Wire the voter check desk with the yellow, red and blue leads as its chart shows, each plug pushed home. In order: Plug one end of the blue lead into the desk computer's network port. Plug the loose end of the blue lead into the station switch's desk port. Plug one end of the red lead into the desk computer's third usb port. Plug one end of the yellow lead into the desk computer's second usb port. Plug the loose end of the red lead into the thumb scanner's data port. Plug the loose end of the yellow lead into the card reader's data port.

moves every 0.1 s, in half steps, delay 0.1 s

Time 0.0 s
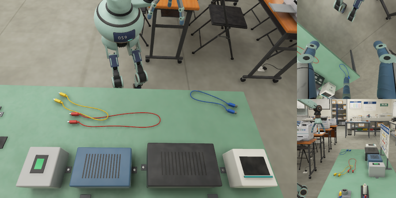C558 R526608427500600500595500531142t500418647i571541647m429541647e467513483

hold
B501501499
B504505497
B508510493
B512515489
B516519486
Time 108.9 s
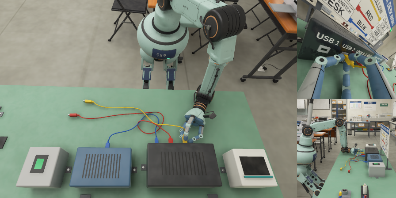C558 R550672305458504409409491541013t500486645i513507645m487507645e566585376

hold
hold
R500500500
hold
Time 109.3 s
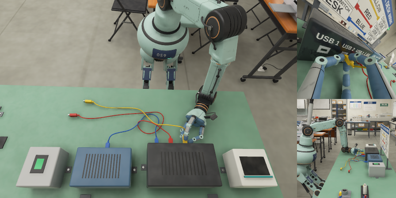C558 R550672305451504413413491549013t500486645i513507645m487507645e567585377

hold
hold
hold
hold
hold
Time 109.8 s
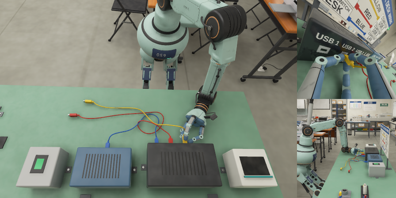C558 R550672305451504413413491549013t500486645i513507645m487507645e567585377

hold
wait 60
R499500502500492500500
R498500501501480498500
R495500503502470499500
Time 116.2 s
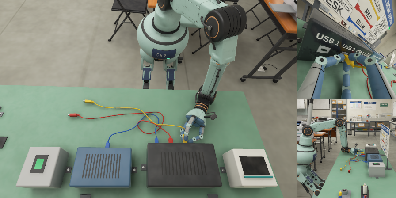C558 R550672305453504412412491547013t500486645i513507645m487507645e567585377

R495500503503464497500
R498500501501472496500
R498502501501482498500
hold
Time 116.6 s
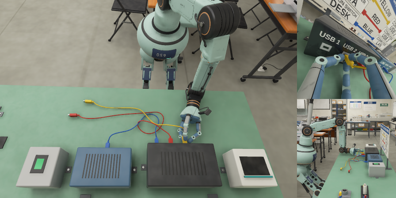C558 R550672305473506404404492526013t500486645i513507645m487507645e559582375

R500500500
hold
hold
hold
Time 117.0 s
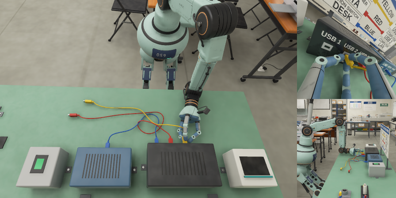C558 R550672305476506403403492523013t500486645i513507645m487507645e558582374

hold
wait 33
R500502500504498501500t500503499i495498498m505498498
R501504498506498500500t500510495i485492491m515492492
R499502496504500499500t500518489i476486482m524487482
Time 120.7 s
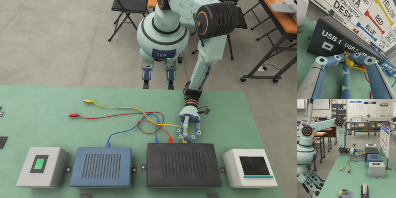C558 R550672305477508403403492522011t500487645i512506645m488506645e557581374

R499500491t500518489i473486479m527486479
R497500482m527488479
R499500477t500514491
R498500479
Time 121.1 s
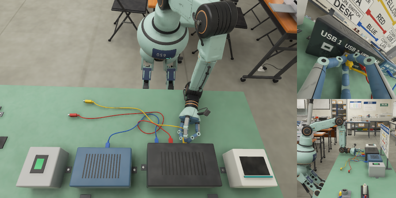C558 R550672304477509403403492522003t500493641i511504643m489503643e557581374

R498500480t500512493m527490481
Rt500511493i473488480m527491481
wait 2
R496500493t500506497i479491487m522495487
R497500497t500502499i487495493m513496493
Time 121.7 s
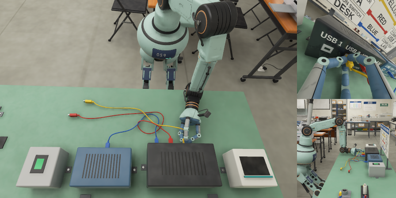C558 R550672302477509403403492522003t500494640i511504643m489502643e557581374

Rt500501500i495498498m505499498
Rt500500499i500501500m499500500
Rt500499500i501501500m499501500
hold
